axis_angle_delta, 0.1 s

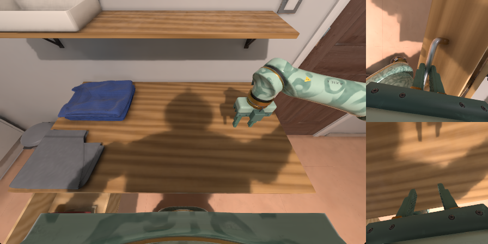R 432 -230 940, 1 0 -100, 1 -100 0, 48. L -119 476 660, 69 1 -72, 72 1 69, 12. Base. Head 0 54. Camera 140 0 1358, 58 0 -81, 0 -100 0

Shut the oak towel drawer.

right position: 0.0 0.0 0.0
left position: 0.8 0.0 0.1; rotation: -0.49 -0.22 0.84 0.4; gripper: 0.0
